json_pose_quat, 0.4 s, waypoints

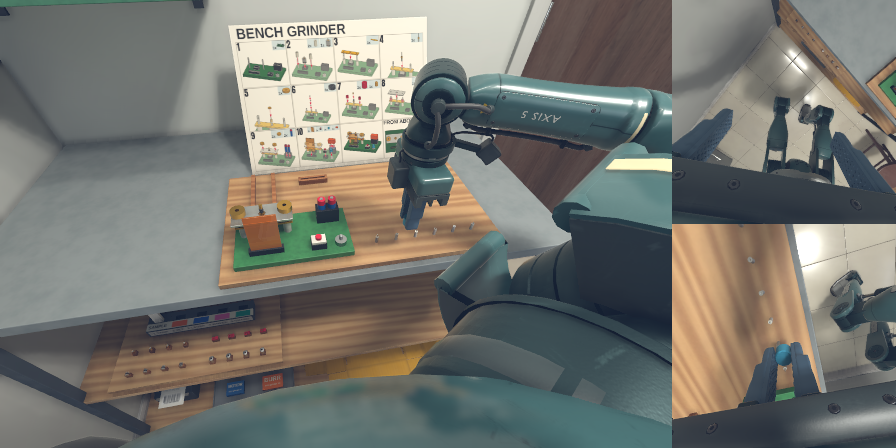R 291 -384 80, 0 0 -100, -85 53 0, 17. L 376 179 340, 0 0 -100, 0 -100 0, 110. Base. Head -40 46. Camera 91 -52 442, 53 -45 -72, -65 -76 0
{"right": {"position": [0.291, -0.384, 0.080], "rotation": [0.001, 0.483, -0.876, 0.002], "gripper": 0.017}, "left": {"position": [0.376, 0.179, 0.340], "rotation": [0.000, 1.000, 0.000, 0.001], "gripper": 0.110}, "base": [0.000, 0.000, 0.000], "head": [-0.702, 0.800]}

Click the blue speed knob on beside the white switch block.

{"right": {"position": [0.342, -0.311, 0.080], "rotation": [-0.001, 0.494, -0.870, 0.001], "gripper": 0.000}}
